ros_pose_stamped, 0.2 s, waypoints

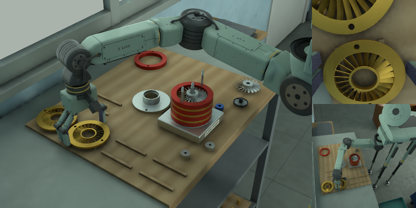R 736 297 19, 0 0 -100, -19 -98 0, 118. Base. Camera 23 911 780, 48 -65 -59, -81 -59 -1
pose: {position: {x: 0.7357, y: 0.2967, z: 0.0189}, orientation: {x: 0.995, y: -0.095, z: 0.000, w: 0.001}}
gripper: {position: 0.1178}
base: {forward: 0.0000, left: 0.0000, turn_left: 0.000}

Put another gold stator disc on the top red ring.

pose: {position: {x: 0.7333, y: 0.2934, z: 0.0319}, orientation: {x: 0.994, y: -0.106, z: 0.000, w: 0.001}}
gripper: {position: 0.1050}
